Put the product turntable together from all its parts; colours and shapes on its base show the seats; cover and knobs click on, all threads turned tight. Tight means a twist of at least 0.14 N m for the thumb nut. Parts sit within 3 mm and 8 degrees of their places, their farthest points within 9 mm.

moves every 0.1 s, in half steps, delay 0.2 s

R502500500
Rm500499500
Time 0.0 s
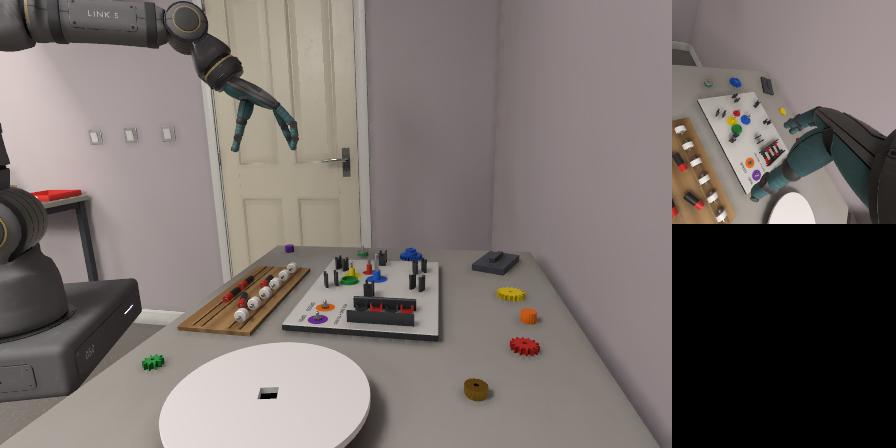C512 R467501436500600500599500511080t513490603i518589604m503590605e368459402

Ri498500500m500484499
Ri496500500m500463488
Ri496500500m501452468
Ri497500500m502463463
Rm502483472
hold
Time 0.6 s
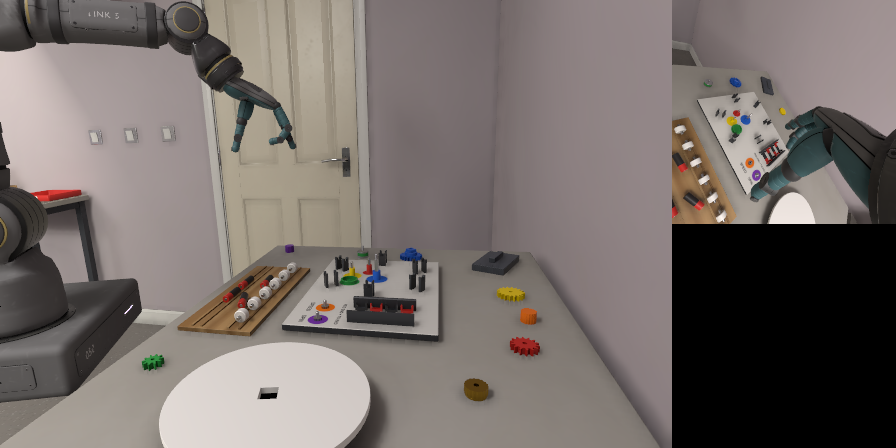C512 R467501436500600500599500511063t513490603i514589604m504541579e368459402

Rm500498494
Rm500499495
R501494498
R501480498e500482500
R501462498e500464500
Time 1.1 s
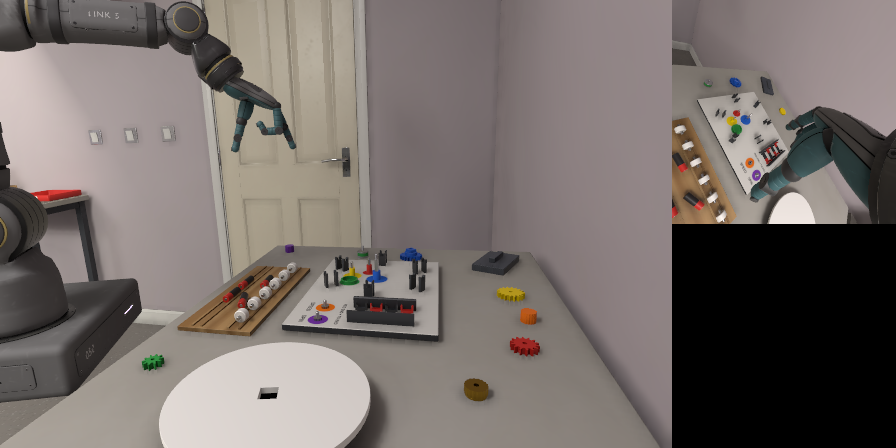C512 R467501436500600500599500511060t513489603i513589604m505536563e368459402

R501448498e500450500
R501448498e500450500
R502456500e500452500
R502472500e500464500
hold
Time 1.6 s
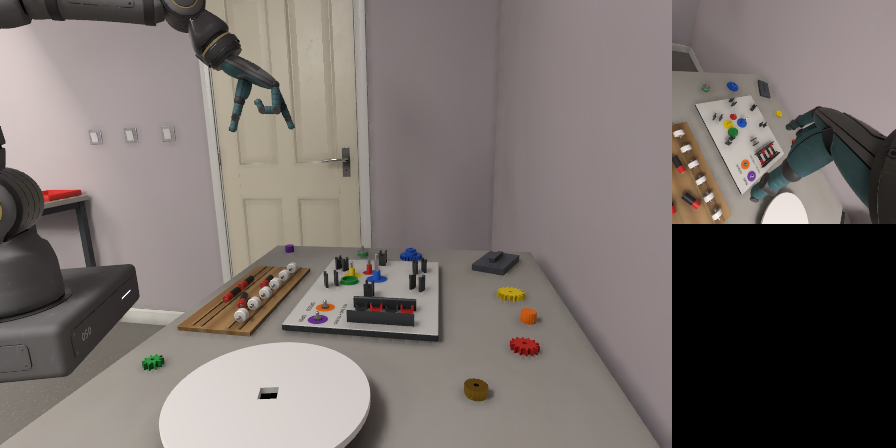C512 R467491436500600500599500511060t513489603i513589604m505536562e368450402

hold
hold
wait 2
R500500500t500506501i499495501
R500508500t500511501i499489501
R500540500500502500500t500512501i500488501
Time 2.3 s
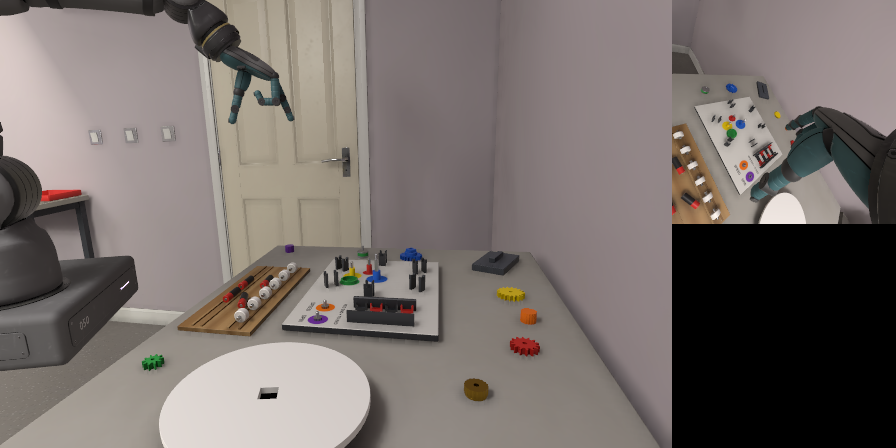C512 R467490436500600500599500511059t513490604i513588604m505536562e368447402

R498576500500506500500t500513500i500487500
R496600501500510500500t500512500i500488500
R494606501500512500500t500512500i500488500
R491608504500516500500t500507500i500494500
R489608507500518500500t501522496i502479496m500500498
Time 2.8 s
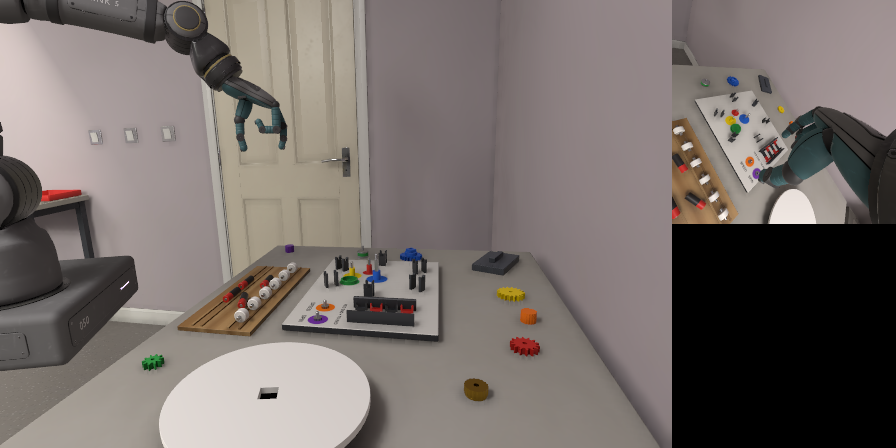C512 R466506436500600500600500506030t513509605i513568605m505536562e368447403

R489608507500522500500t500502500i500498500m500501500
R487608507500522500500t500502500i500496500
R487608507502524500500t499493501i499508501m500500501
R487608507502522500500
R491608506500520500500
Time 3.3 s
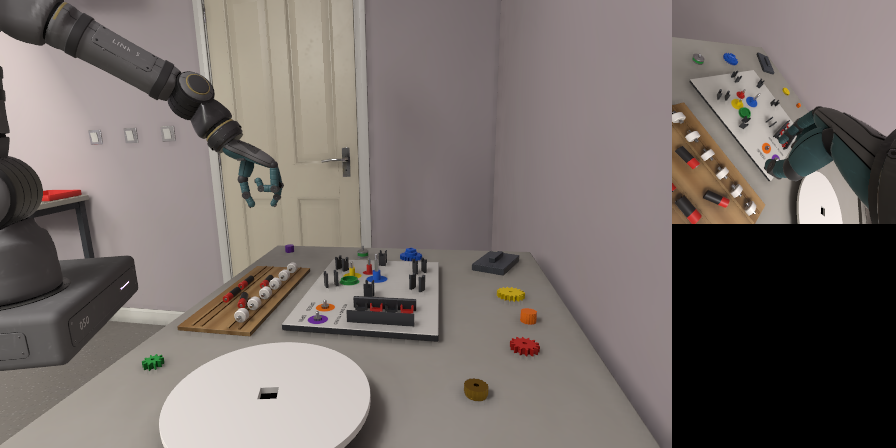C512 R463532438500600500599500489018t513517604i513560605m505537562e376448406

R493608506500516500500t500499500
R495606503500512500500
R496602501502508500500
R498578500
R500552500
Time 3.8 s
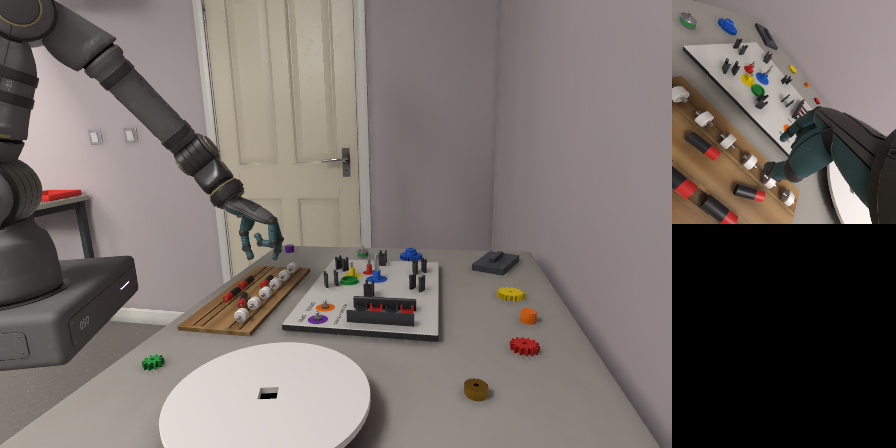C512 R461557439500600499597500477022t512515604i513563605m505536562e393452411

R500524500
R501510498500502500500
hold
hold
hold
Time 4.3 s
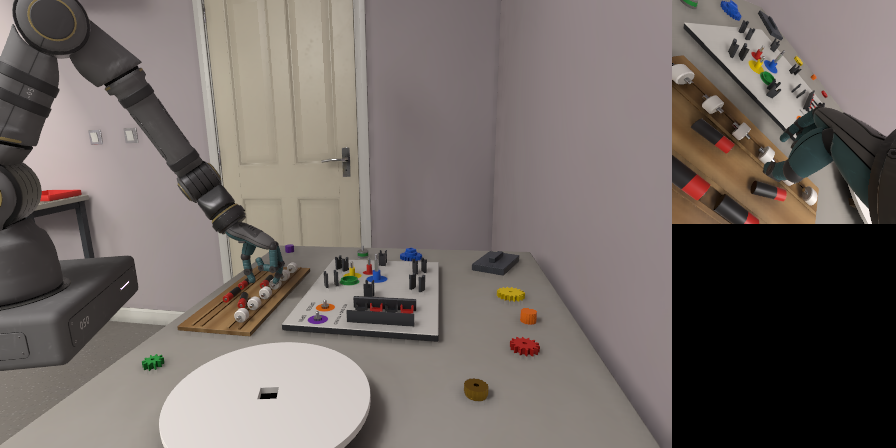C512 R461564439500600500597500476022t512515604i513563605m505536562e398454414

hold
hold
R501496498
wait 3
R502512500t500502500i500498500
R502524500t500503500
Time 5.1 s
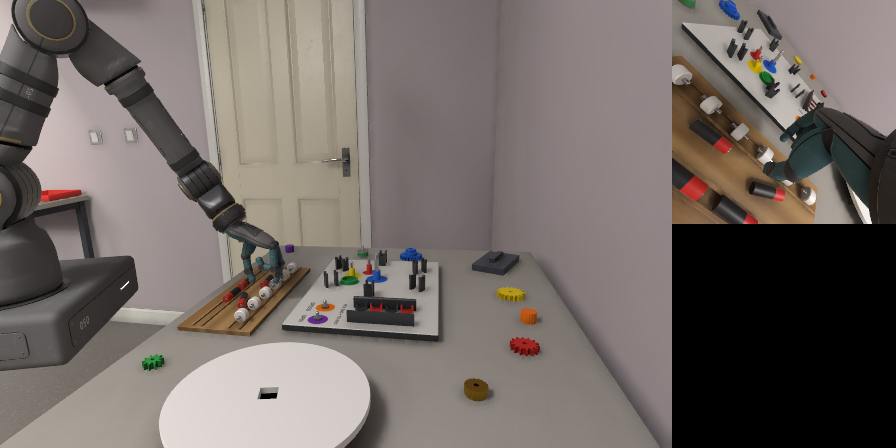C512 R461564439500600500597500476022t512515604i513563605m505536562e398454414

R502530500t501508499i501494499m500500498
R502528500t500504500i500497500m500500501
R501520498t500504501i500497501m500500501
R500514498t500502501i500498501
R500508498t500503500i500497500
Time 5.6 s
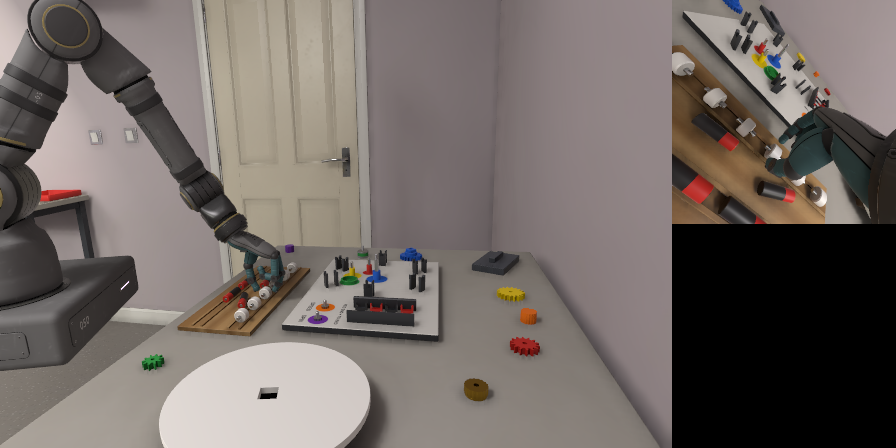C512 R462569439500600500597500476014t513521604i513559605m505536562e403457415

Rt500505500i500495500
Rt500505500i500495500
Rt500499500
Rt500502499i500499499
Rt500507498i500495498m500500499
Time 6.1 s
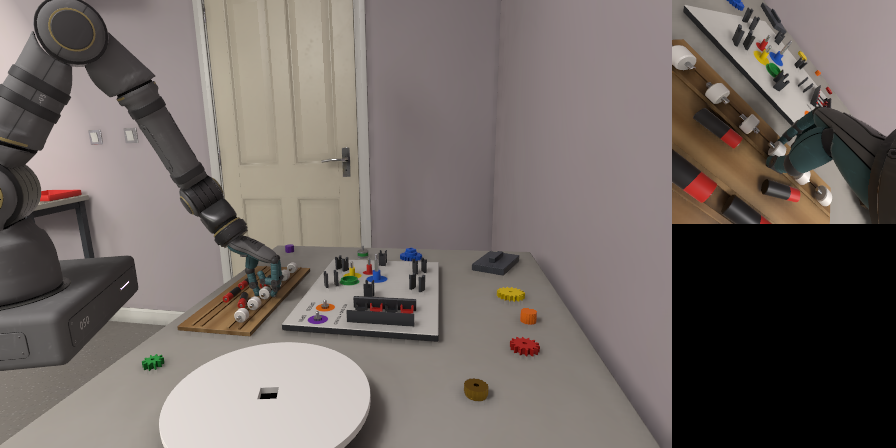C512 R461570439500600500597500476010t513523605i513555606m505536563e403457416

Rt501512497i501492498m500500497
R502496500t501513497i501490498
R502486500t501511497i502490497m500500497
R504472499i502489497m500500497
R512448497
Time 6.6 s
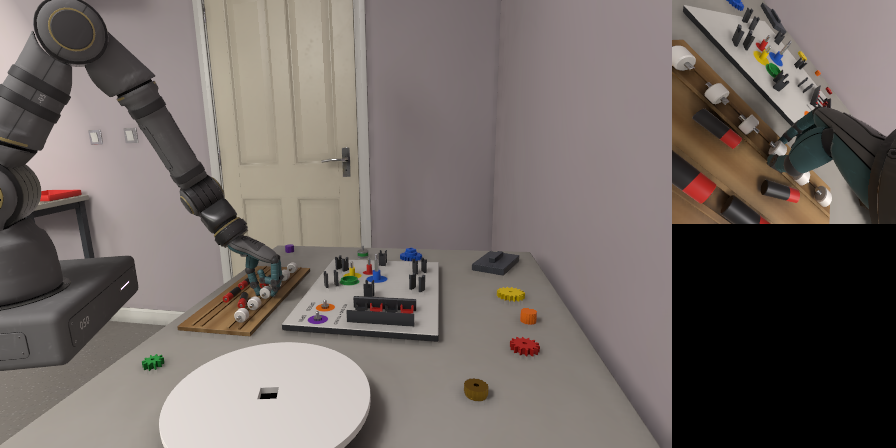C512 R462570439500600500597500476007t513525604i513555605m505536560e403457416

R530430495m500500497
R569436489
R607460482
R634484477500498500500m500500498
R645496476
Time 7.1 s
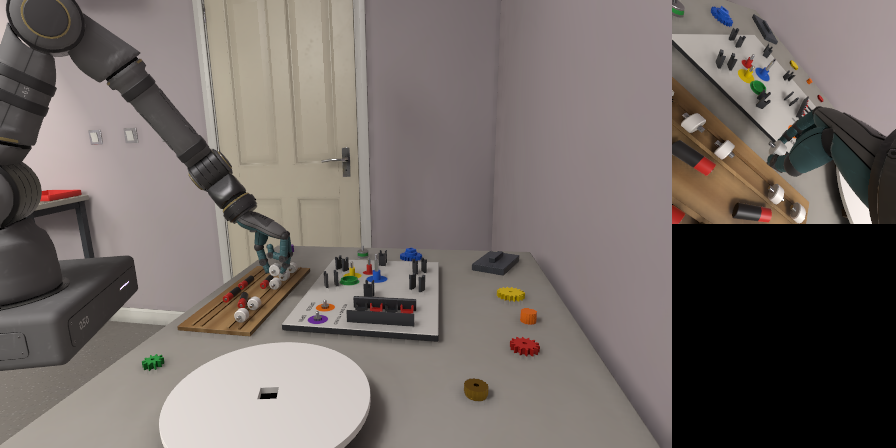C512 R473558438500600500597500476007t513525604i513554605m506537556e400455412

R647502476
R643506477m500501498
R620512478
R589516484501498498500
R549514490
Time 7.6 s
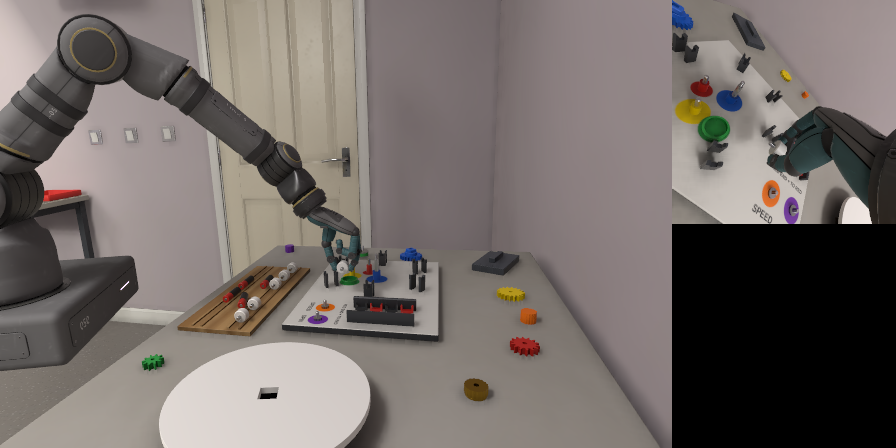C512 R505558433499600500597501476008t513525604i513554605m506537553e419468409

R522508497
hold
hold
hold
hold
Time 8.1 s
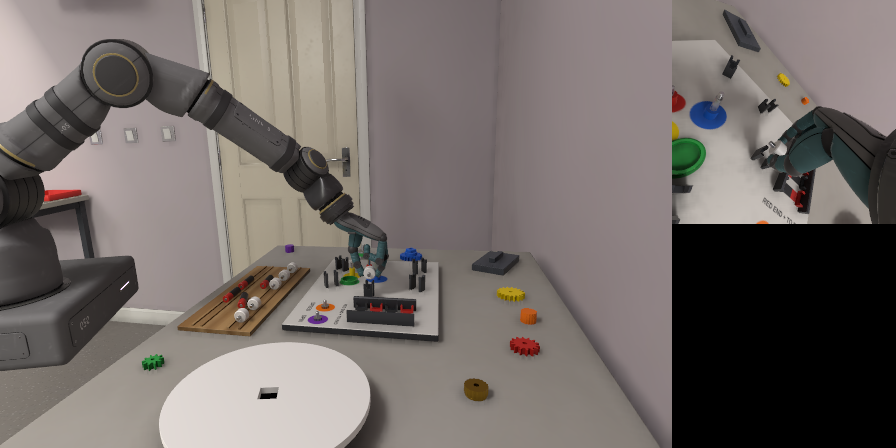C512 R511560432500600500597500477008t513525604i513554605m506538553e423473408

hold
R500500498
R498500499
hold
hold
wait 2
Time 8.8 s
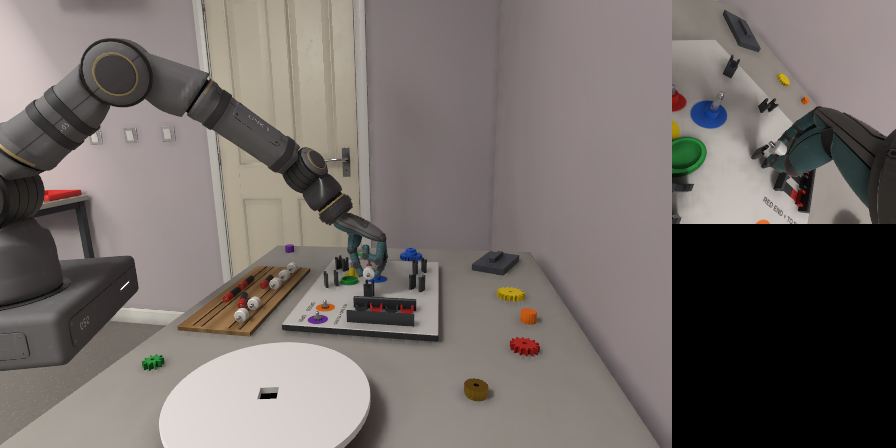C512 R511560432500600500597500477008t513525604i513554605m506538553e423473409

R500500498498504500500
R497502497498508500500
R497506497498508500500
R500508498
R500510498
R500510500
R500512500
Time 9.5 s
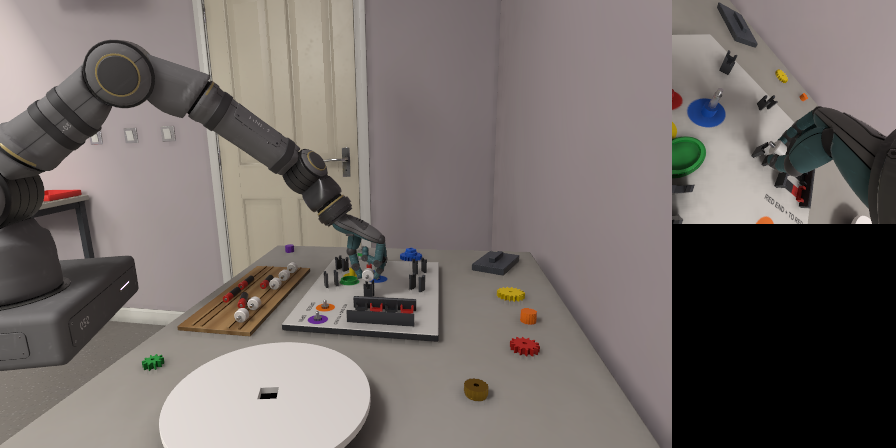C512 R511561431500600499596500473008t513525604i513554605m506538553e423473410

R500512500
R500510498
R500510498
R500510498
R500510498
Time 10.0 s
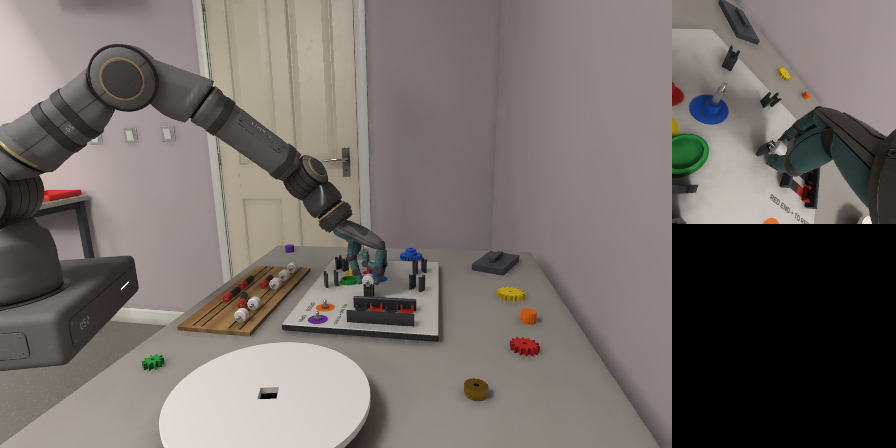C512 R510564431500600499596500473008t513525604i513554605m506538553e424475411

R500506498
hold
hold
hold
Rt501505499i501494499
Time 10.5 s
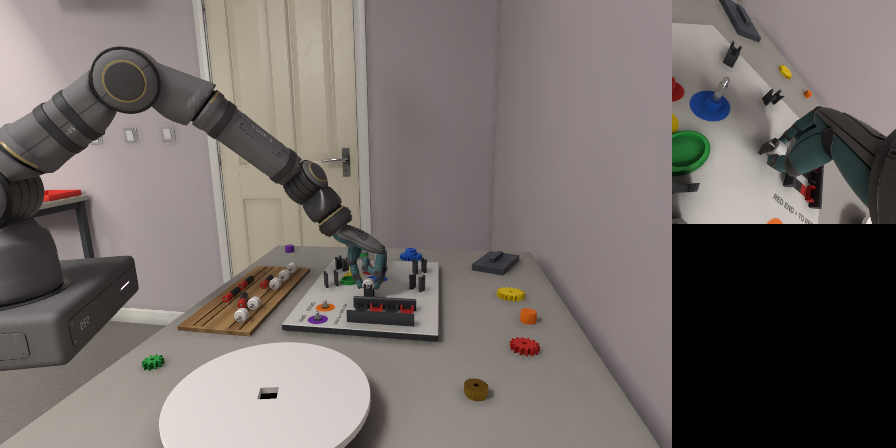C512 R510566431500600499596500473008t513525604i513555605m506538553e424475411

R500498500t500499500i500499500
Ri500501500
Rt500498500i500501500
Rt500498500i500502500
R500496498t500497500i500503500
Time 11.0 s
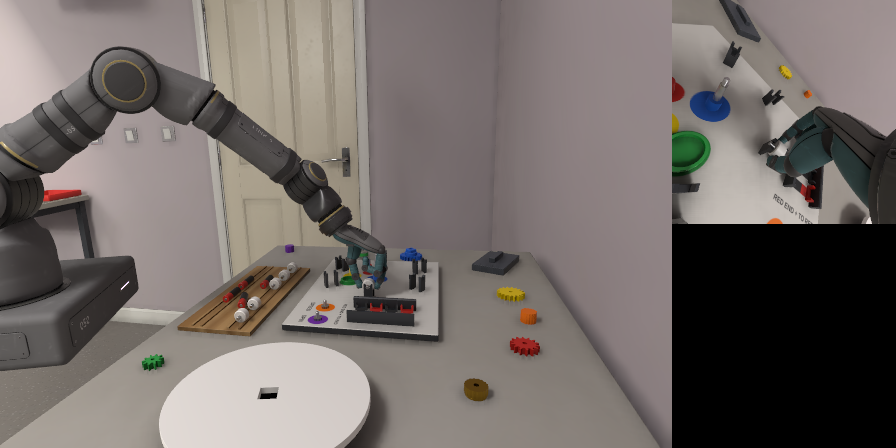C512 R510566431500600499596500473011t513523604i513556606m506538553e424475411

R501484498
R498468500i500501500m500499503
R490454511t500494500i500505500m500500505
R474448527m500500505
R447462559m500500505e468466512
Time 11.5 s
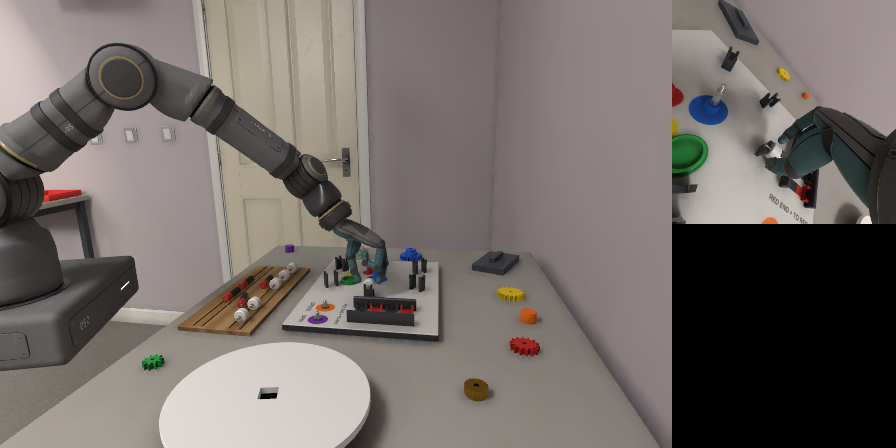C512 R510561432500600499596500473015t513520604i513560606m506537555e422473410

R421482588500498502500i499502500m500500504
R403496607m500499504
R396502612500498500500
R395510615500498500500
R396520612
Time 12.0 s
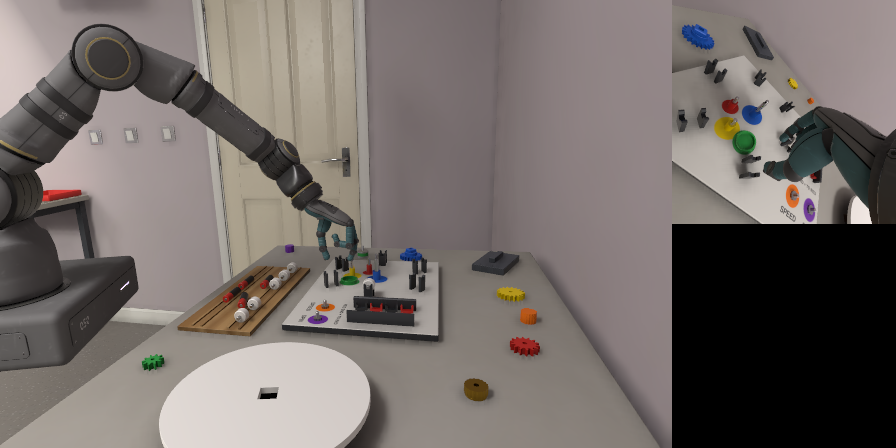C512 R492556452500600499597500474022t513516604i512564606m506536562e414465417

R404532604500498502500
R417536589
R443530560
R470520530
R492508508
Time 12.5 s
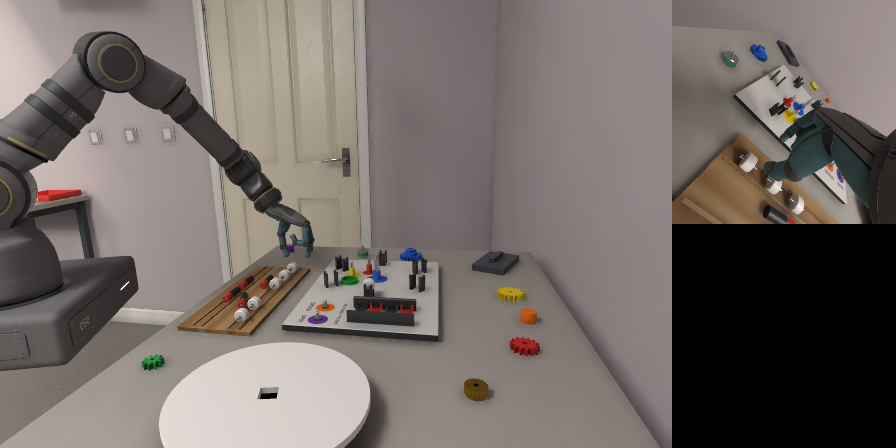C512 R472563474500600500597500475022t513516604i512564606m506536562e409467429

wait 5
R501500498
hold
hold
R501510498t500502500i500496499
R502522500501500498500t501506499i501492498m500500499
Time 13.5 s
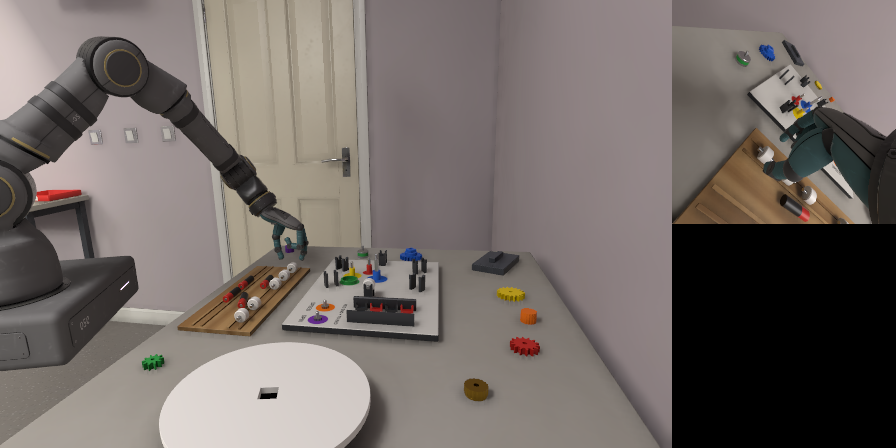C512 R471564476499600500597501475022t513516604i512564606m506536562e409467430

R502530500t500501500i500498500m500501500
R502526500t500504500i500496500m500500499
R500520498t500500501i500501501m500500501
R501514498t500504500i500496500
Rt500504500i500496500
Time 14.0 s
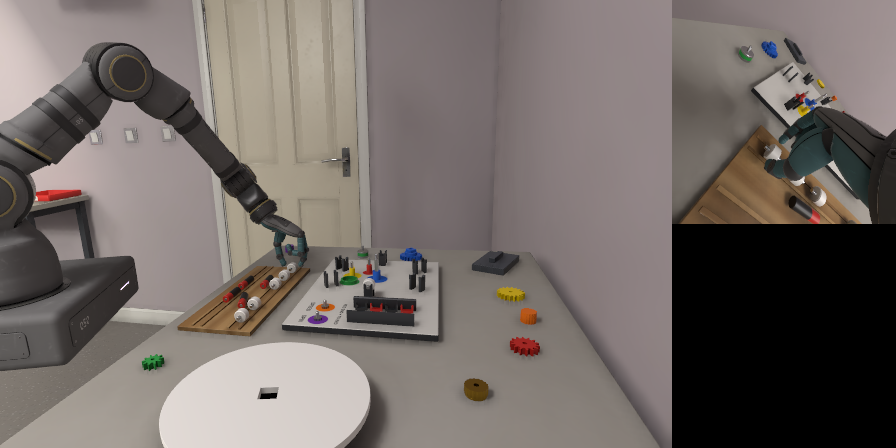C512 R471569476500600500597500475016t513519604i513559605m506536562e411470432

Rt500505500i500495500
Rt500505500i500495500
Rt500499500i500495500
Rt500502499i500498499
Rt500506498i501494498m500500499
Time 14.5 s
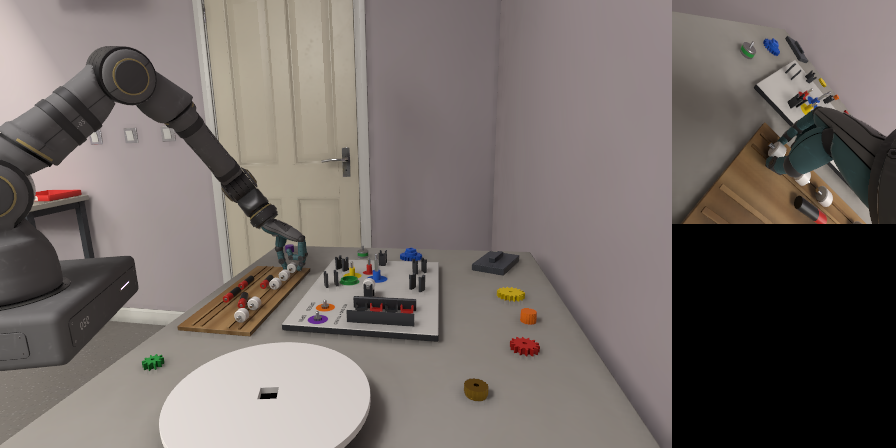C512 R471571476500600500597500475010t513523605i513555606m506536562e411470432

Rt501512497i502492497m500500497
R500498498t501512497i502491497
R500486498i501491497m500500497
R501470498500498500500m500500497
R508444498500492500500
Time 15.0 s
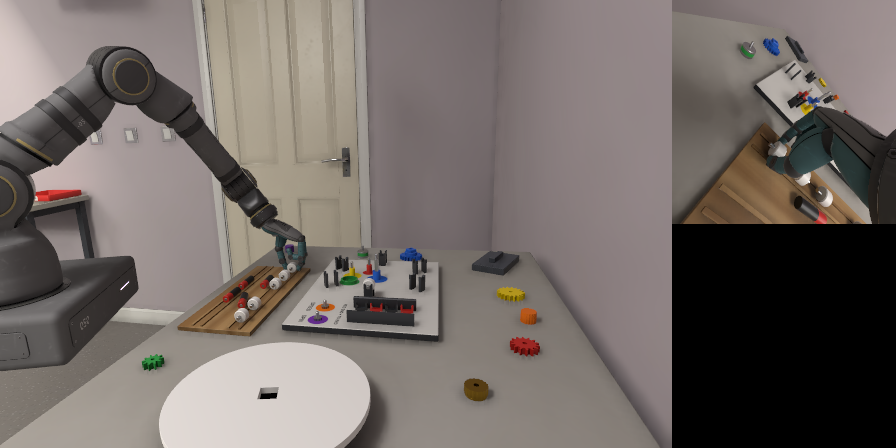C512 R471570476500600500597500475008t513524604i514553605m506536560e411470432

R517428496500482500500m500500497
R538438495500458500500e501474452
R560460491500436500500
R578484489500418502500m500500497
R583496488500410502500
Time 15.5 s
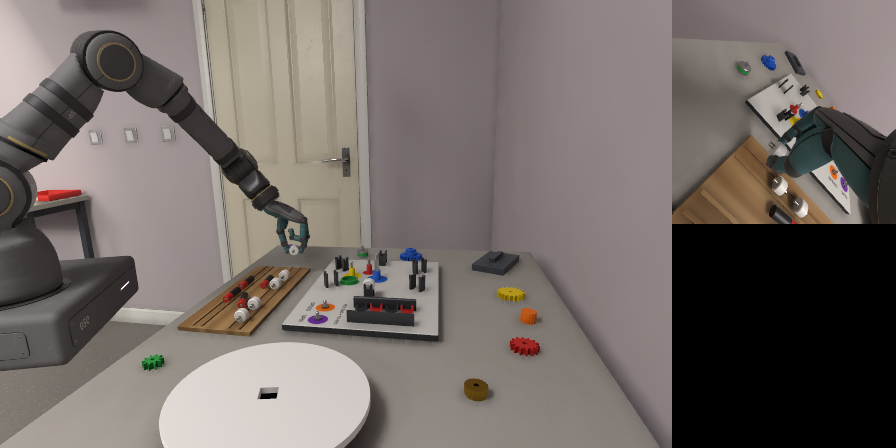C512 R475558475500600500600500493008t513524604i513553605m506536556e410465424

R585504487500408500500
R584506489501412498500
R572508490502428500500m500501499
R555510490504446499500
R531510492502468500500
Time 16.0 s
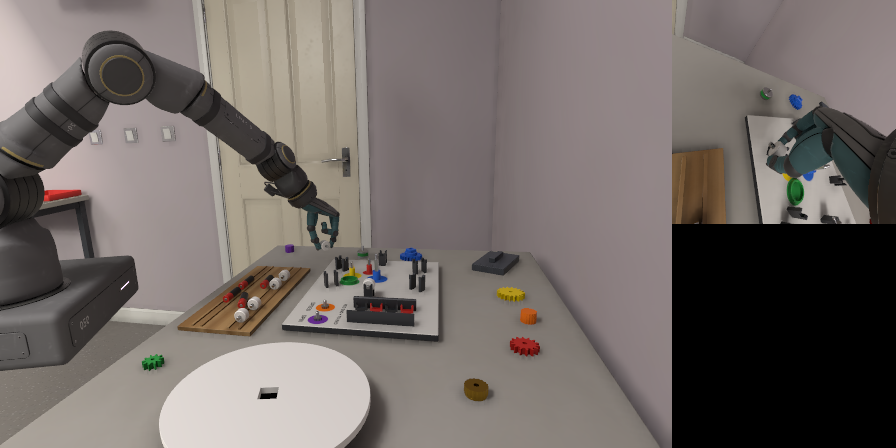C512 R494558473500600499581501558008t513524604i513553605m506536553e426478404

R513508495
R501504498502496500500
hold
hold
R500498500
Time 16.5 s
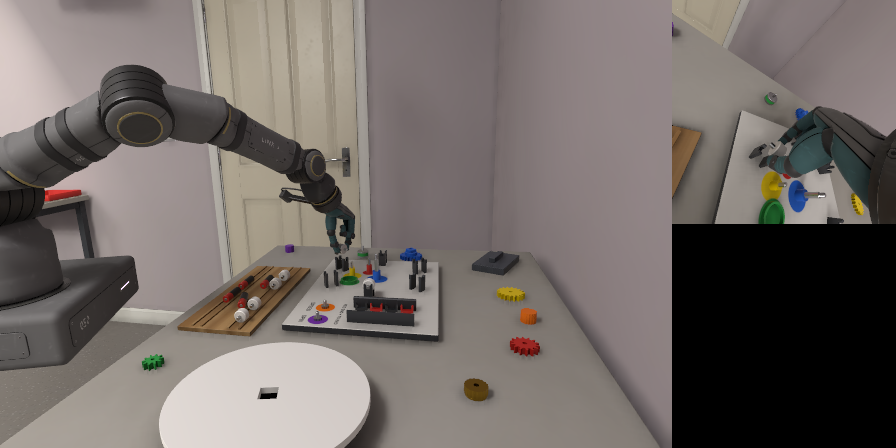C512 R499560472500600500569500573009t513524604i513553605m506537553e431486399

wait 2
R498500500500500502500
R498502500
R498506499500498502500
R500508498
R500510498500500502500
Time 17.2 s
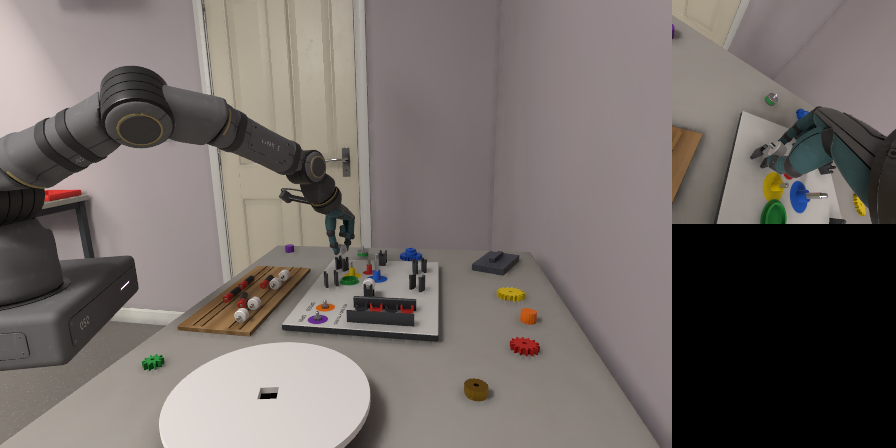C512 R499560472499600500569500573009t513524604i513553605m506537553e431486399

R500510500
R500512500
R500510498
R500510498
R500510498
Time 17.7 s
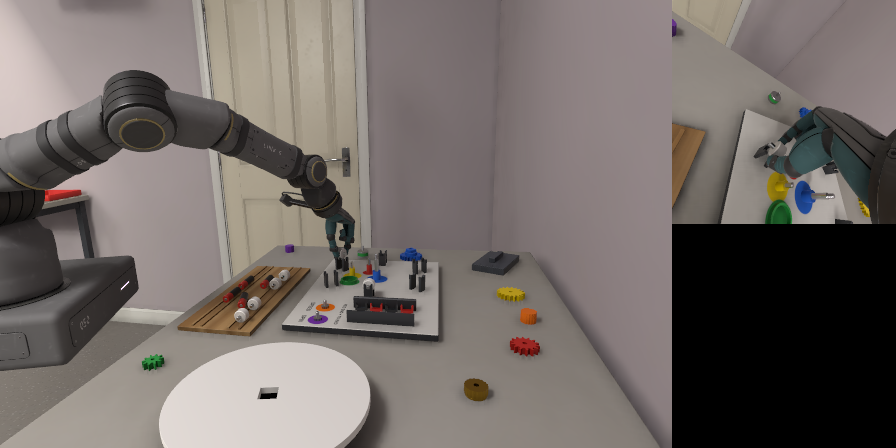C512 R499563472498600501568501573009t513524604i513553605m506537553e432488400

R500510500
R500510498
R500506498
hold
hold
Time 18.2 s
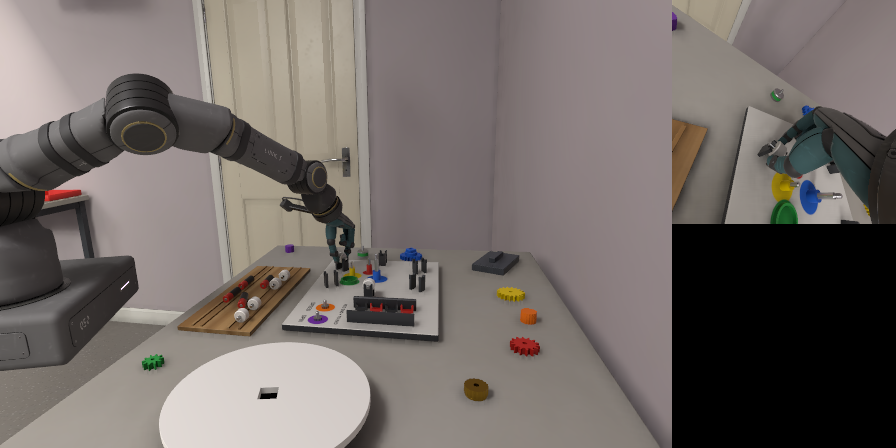C512 R499566472499600501568501573009t513524604i513553605m506537553e432489400

hold
hold
hold
R500500500
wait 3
R500498500t500505499i501495499
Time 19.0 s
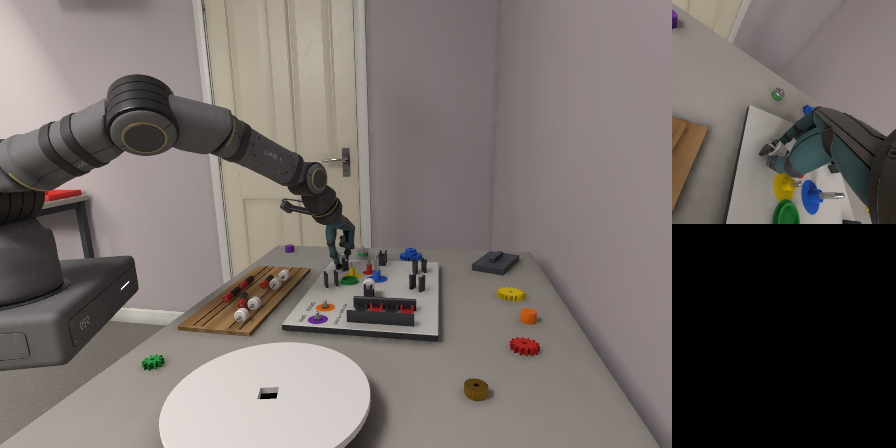C512 R499566472499600501568501573009t513524604i513553605m506537553e432489400

R500496500t499500500i500499500
Rt500499500i500501500
Rt500498500i500502500
Rt501498500i500502500
Rt500498500i500502500
Ri500502500m500500501
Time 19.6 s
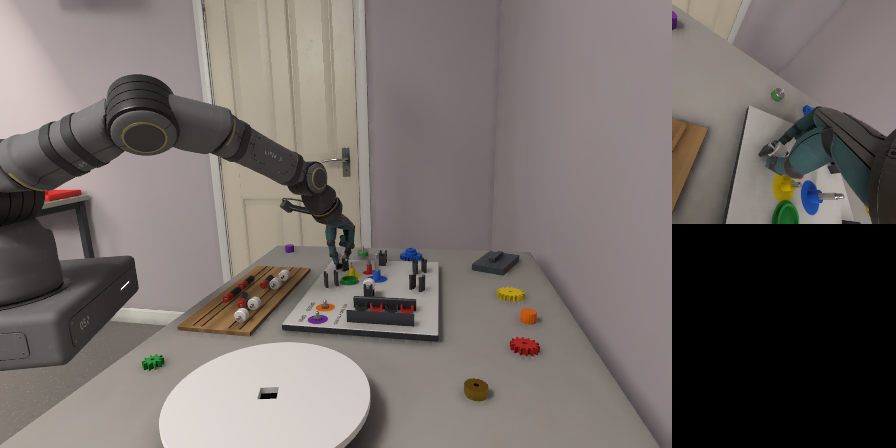C512 R499566472499600501568501573012t513522604i513555605m506537553e432489400

Ri500503500m500499505
Rt500499500m500498506
Rt500499500m500499506
Ri500501500m499500505
hold
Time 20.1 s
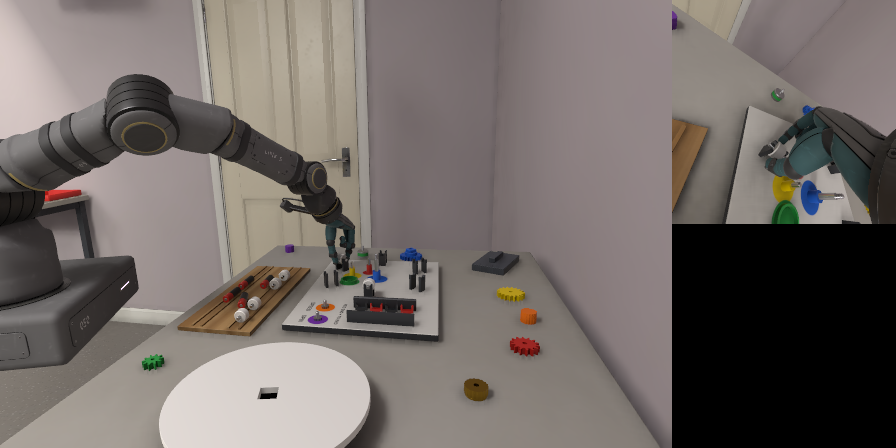C512 R499565472499600501568501573015t513520604i513559605m506536558e432489400

hold
Rm500501501
R500492498
R500480498
R500464498m500500501
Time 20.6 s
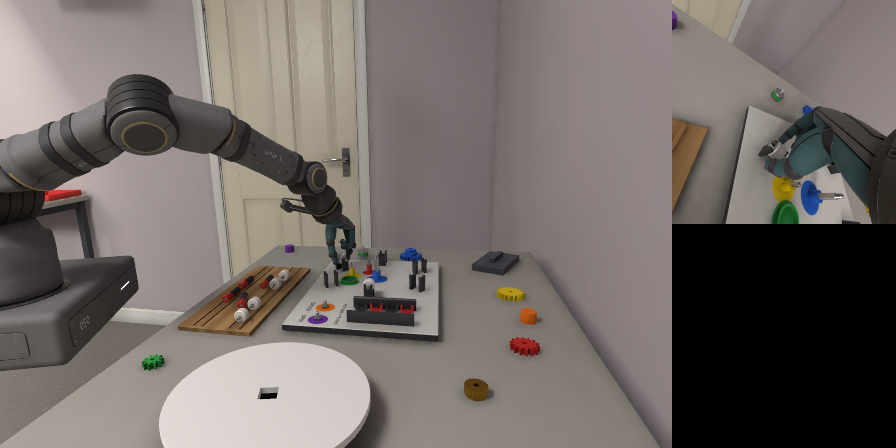C512 R499565472499600501568501573016t513519604i513560605m505536562e432488400

R500450498e493484489
R500454498t500494500i500506500
R500474498t500488500i500511500
R500494500t500483500i500516500
Rt500481500i500518500
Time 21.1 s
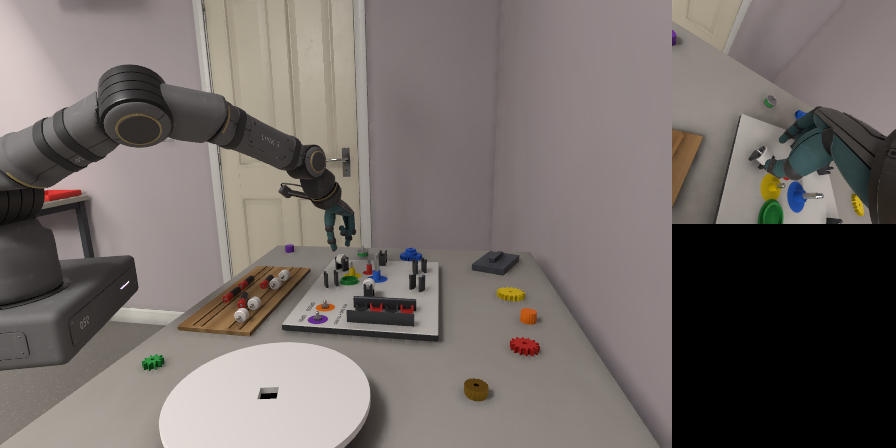C512 R499557472499600501568501573023t513515604i513565605m505536562e431485398

Rt500481499i500518499
Rt500485498i500514498
hold
hold
Rt500499500
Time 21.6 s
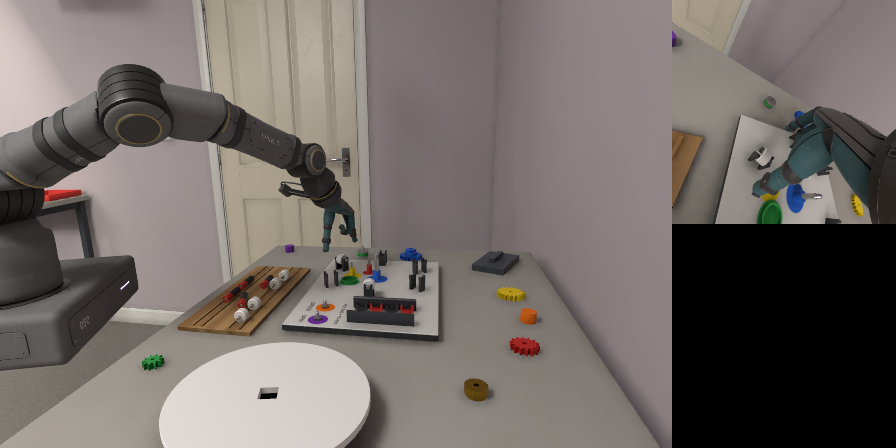C512 R499557472499600501568501573059t513491603i513588604m505536562e431486399

hold
hold
Ri502501500m500500507
Ri504501500m499508525
Ri506501500m499532539
Ri506500500m500551534
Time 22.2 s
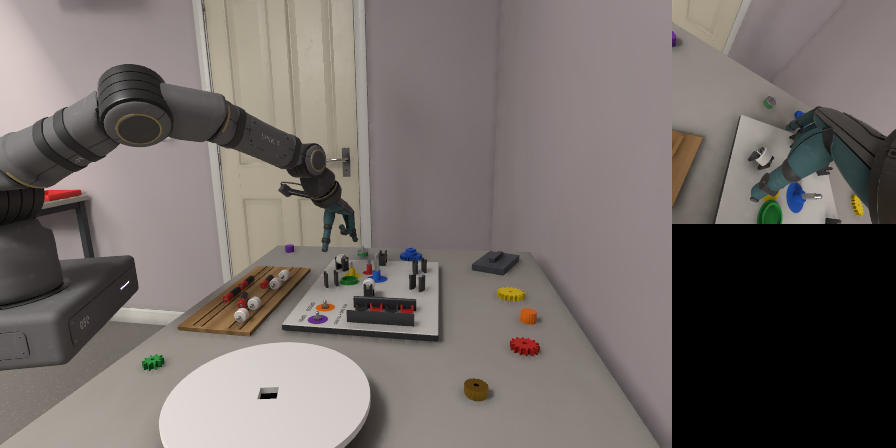C512 R499557472499600501568501573060t512490603i513589604m505536566e431486399

Rm501541520
Rm501526504
Rm501511500
hold
R498496499t500504501i500498500m500495500
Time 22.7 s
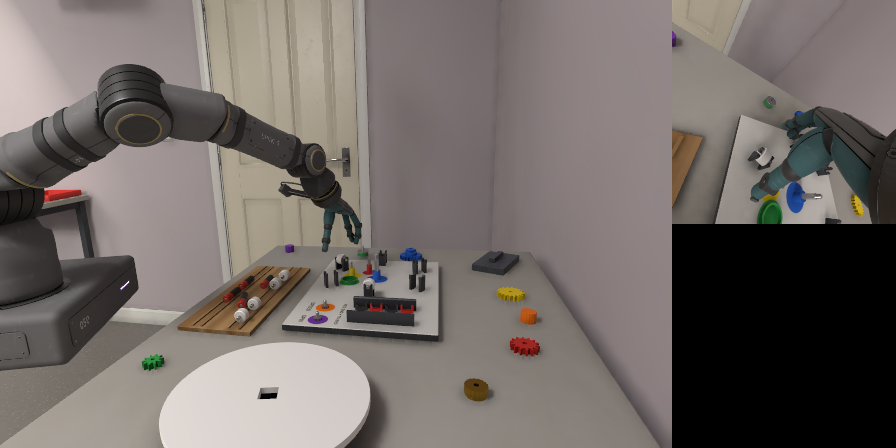C512 R499557472499600501568501573080t512490603i520585605m505585606e431486399

R491488496500504500500t500509501i500492500m500489500
R478484493500514500500t500512501i500491500
R453484487500528500500t500513501i500494499m500489500
R431488480500540498500t500511500i500493499m500489500
R418494475500550498500t500511500i500491500m500488500
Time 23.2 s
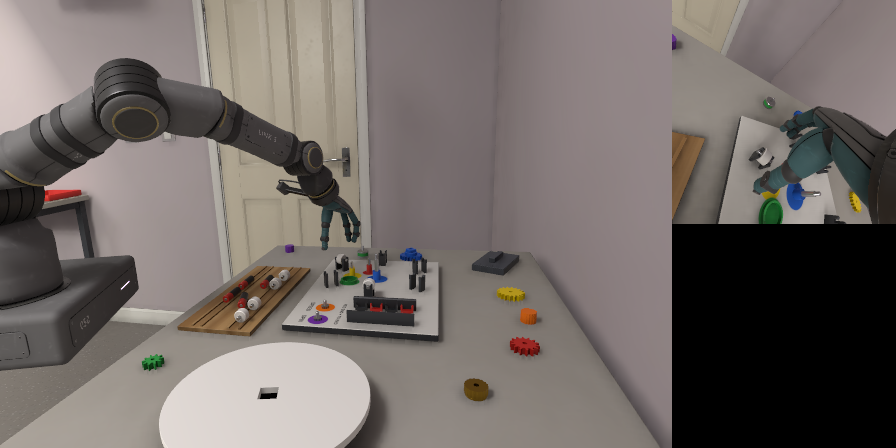C512 R496555472499600501572501569065t513499605i520576606m505578606e427479399

R415498472500554500500t500510500i500490500m500488500
R413500472500556502500t500510500i500489500m500494500e405428565
R413504472500556502500t500508500i500495500m500494500e416450552
R413514472498556500500t500503500i500494500
R415524472498556500500i500498500m500499500
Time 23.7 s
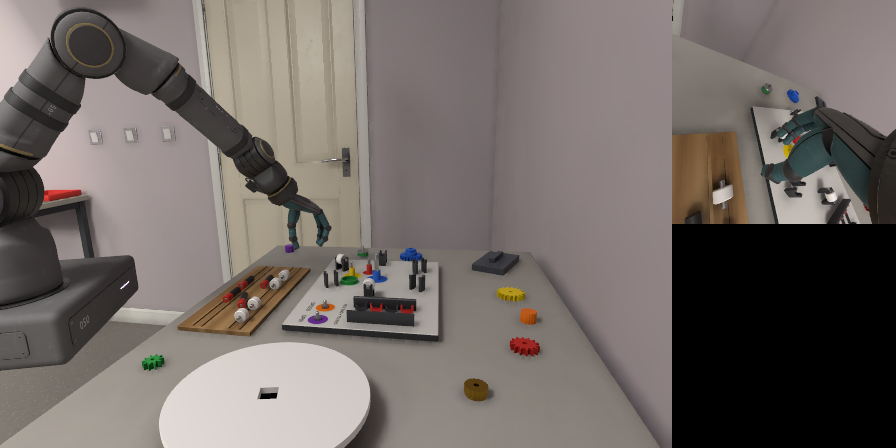C512 R477555466500600501593500536036t513515605i520564606m505563606e406458413

R415534474498554499500t500504499i500495499m500497499
R415540474498554500500t500502500i500499500m500499500
R418540475498552500500m500499500
R429532479500546500500i500501500
R451522485500532500500
